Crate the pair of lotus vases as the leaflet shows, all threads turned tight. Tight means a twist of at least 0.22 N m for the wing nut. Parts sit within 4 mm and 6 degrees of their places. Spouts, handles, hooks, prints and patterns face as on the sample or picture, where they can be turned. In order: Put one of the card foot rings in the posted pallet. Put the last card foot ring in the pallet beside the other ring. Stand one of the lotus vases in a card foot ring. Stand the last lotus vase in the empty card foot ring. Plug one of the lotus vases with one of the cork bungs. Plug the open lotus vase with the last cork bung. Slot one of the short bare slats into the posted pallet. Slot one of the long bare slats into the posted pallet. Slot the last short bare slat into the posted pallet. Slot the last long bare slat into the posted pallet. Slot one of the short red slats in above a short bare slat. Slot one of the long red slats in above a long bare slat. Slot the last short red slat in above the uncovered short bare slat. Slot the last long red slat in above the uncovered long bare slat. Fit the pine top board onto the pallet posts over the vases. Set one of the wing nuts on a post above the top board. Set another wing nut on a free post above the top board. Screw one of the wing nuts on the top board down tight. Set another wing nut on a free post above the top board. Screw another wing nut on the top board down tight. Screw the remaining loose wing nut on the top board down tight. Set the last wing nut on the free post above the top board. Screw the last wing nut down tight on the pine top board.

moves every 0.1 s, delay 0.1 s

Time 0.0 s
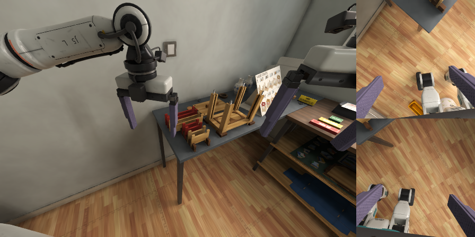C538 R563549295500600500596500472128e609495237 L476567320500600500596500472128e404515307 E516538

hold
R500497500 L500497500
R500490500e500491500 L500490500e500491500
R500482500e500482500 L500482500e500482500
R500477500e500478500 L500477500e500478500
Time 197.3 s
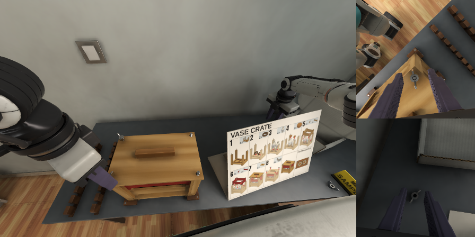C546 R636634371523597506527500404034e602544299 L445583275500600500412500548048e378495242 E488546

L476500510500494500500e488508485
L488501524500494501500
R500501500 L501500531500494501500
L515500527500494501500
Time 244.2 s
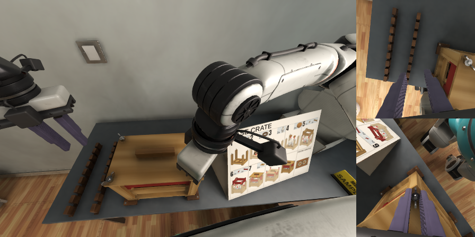C546 R510587280500600500426500432016e579522310 L420577298500600500592500539034e369516244 E488546

R500500501500546500500
R500500501500547500500
R500500501500547500500e501490497
R500500501501547500500
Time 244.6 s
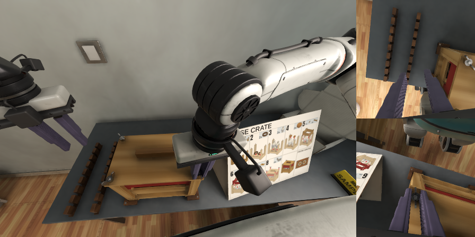C546 R510587280500600499400500496016e580518309 L420577298500600500592500539034e369516244 E488546

R500500501501547500500
R500500500500545500500
R500500500500539500500e502491498
R500500500500531500500
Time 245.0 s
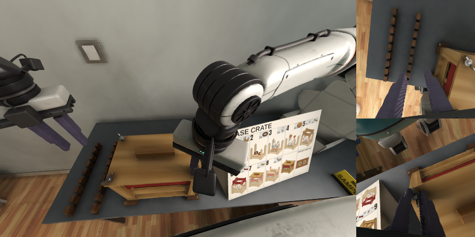C546 R510587280500600500418500558015e580514308 L420577298500600500592500539034e369516244 E488546

R500500500500518500500
hold
hold
R500500500500502500519
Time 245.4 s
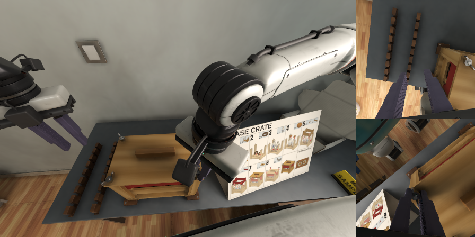C546 R510587280500600500428500569015e580513308 L420577298500600500592500539034e369516244 E488546

hold
R500500500500501500500
hold
hold
hold
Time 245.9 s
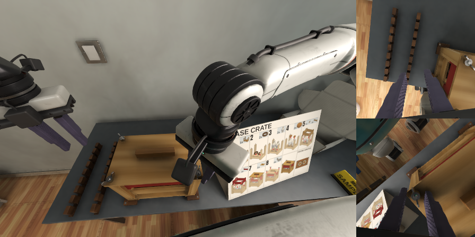C546 R510587280500600500428500570034e580513308 L420577298500600500592500539034e369516244 E488546

R500498500
R500488500
R501476500500500500540
R506468502500500500540
R514466505500500500540
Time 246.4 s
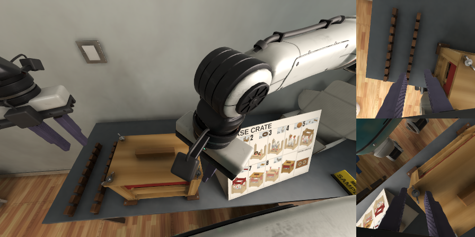C546 R511580280500600500428500570034e582510305 L420577298500600500592500539034e369516244 E488546

R527474510500500500540e534496483
R539484515500500500540e545507478
R544489517500500499533e549513475
R544489517e545513472
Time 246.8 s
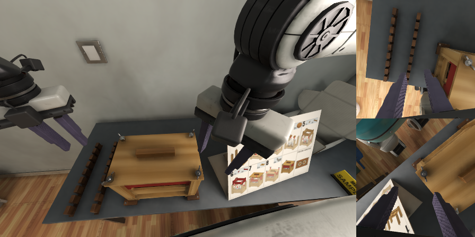C546 R524570286499600500429499570085e601512296 L420577298500600500592500539034e369516244 E488546

R540490516500500499500
R535491514
R526494511
R518496507
